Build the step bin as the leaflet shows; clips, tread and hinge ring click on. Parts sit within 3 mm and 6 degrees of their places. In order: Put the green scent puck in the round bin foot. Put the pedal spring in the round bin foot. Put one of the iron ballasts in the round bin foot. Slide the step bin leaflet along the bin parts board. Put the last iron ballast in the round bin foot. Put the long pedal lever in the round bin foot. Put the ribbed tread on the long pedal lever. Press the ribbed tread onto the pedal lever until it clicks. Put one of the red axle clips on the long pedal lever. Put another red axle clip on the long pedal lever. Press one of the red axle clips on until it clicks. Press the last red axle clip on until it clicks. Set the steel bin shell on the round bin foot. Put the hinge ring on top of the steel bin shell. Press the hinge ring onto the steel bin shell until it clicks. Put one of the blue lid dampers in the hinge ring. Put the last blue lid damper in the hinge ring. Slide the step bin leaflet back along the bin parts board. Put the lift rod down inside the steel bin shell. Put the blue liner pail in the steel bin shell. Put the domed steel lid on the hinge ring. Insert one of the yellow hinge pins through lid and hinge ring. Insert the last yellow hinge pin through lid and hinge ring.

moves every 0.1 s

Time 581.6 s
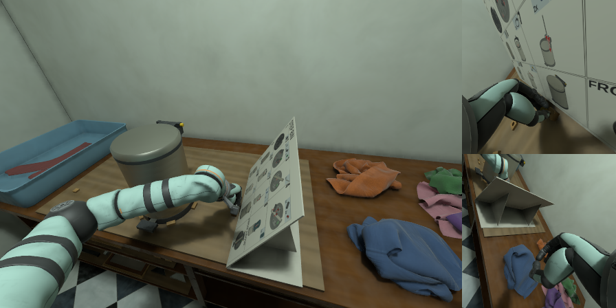C535 R597554270500600500474500597000t515532591i516547591m506536563e620526179 L496618345500600500448500414003t513470604i520456605m505452605e412577303

hold
hold
L499493499
L499488499
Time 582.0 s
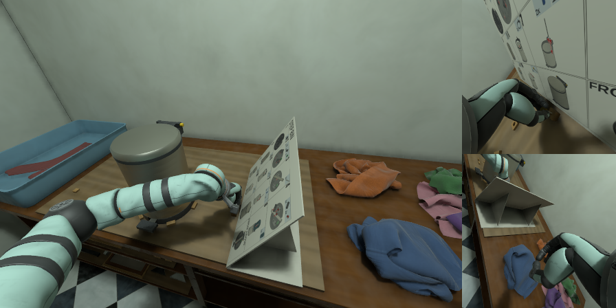C535 R597554270500600500474500597000t515532591i516547591m506536563e620526179 L496617345500600500448500414004t513470604i520456605m505452605e412576303

L499486499
L500486499
L500486499
L499488499
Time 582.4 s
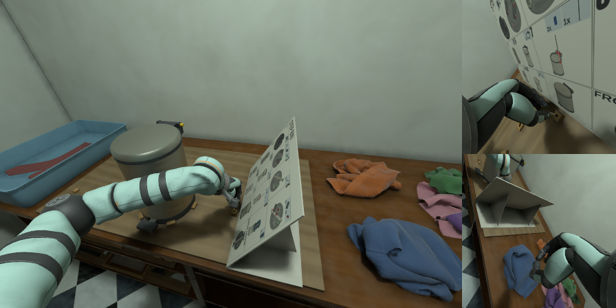C535 R597554270500600500474500597000t515532591i516547591m506536563e620526179 L496611345500600500448500414004t513470604i520456605m505452605e412573304

L499492499
hold
hold
hold
L499484500499500496500
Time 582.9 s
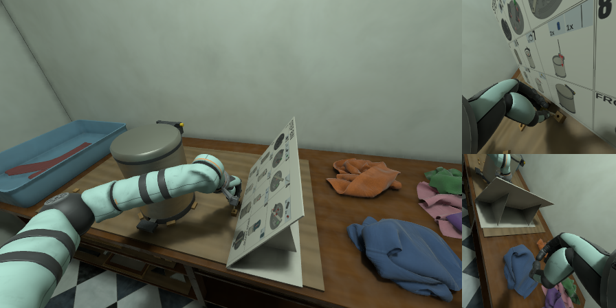C535 R597554270500600500474500597000t515532591i516547591m506536563e620526179 L496610345500600500448500414004t513470604i520456605m505452605e412572305

L498467500498500492500
L496456498497500488500
L495451496496500485500
L495448496495500484500t500493498i500502500m499505498
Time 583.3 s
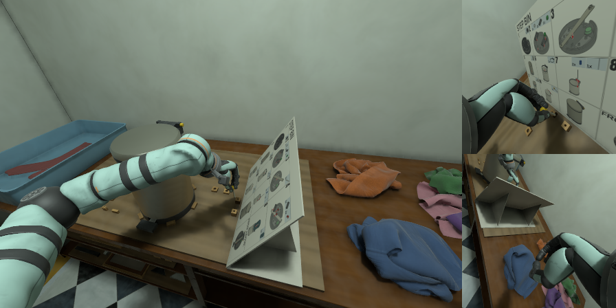C535 R597554270500600500474500597000t515532591i516547591m506536563e620526178 L496593344517598495449505414004t513470604i520456605m505452605e406566303

L494448497495500483500t500491498
L493449501496500483500t500490497i499503499m500506497
L492450506496499483500t500491497
L492451511495499483500t499491497i499504499m500507497
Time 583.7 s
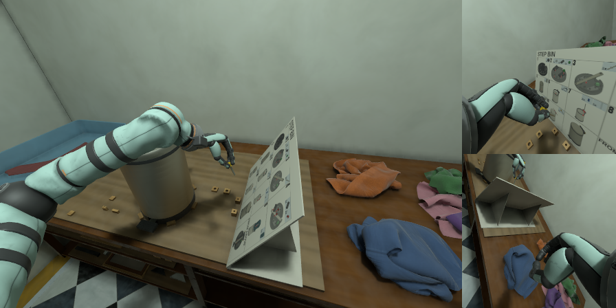C535 R597554270500600500474500597000t515532591i516547591m506536563e620526179 L494570345541590489451512413003t513469604i520456605m505452605e400559301

L492453514495500483500
L492456517496500484500
L493461518497500485500
L494470515497500488500
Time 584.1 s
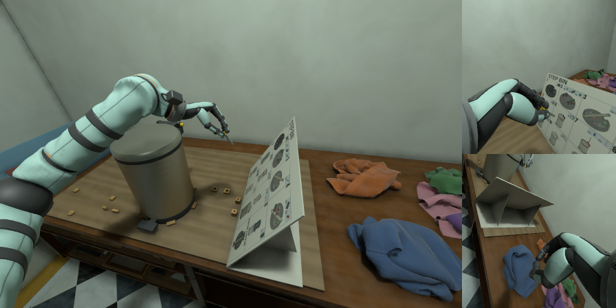C535 R597554270500600500474500597000t515532591i516547591m506536563e620526179 L491550352562576483455517412002t513469604i520457606m505452605e401557301

L496479511498499492500
L498489505
L499496500500500499500
hold
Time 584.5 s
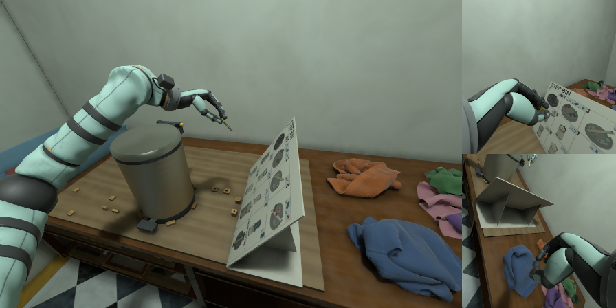C535 R597554270500600500474500597000t515532591i516547591m506536563e620526178 L490545355568571481456518412002t513469604i520457606m505452605e402556302

L499499499
hold
B501506500
B503517500
B504528499
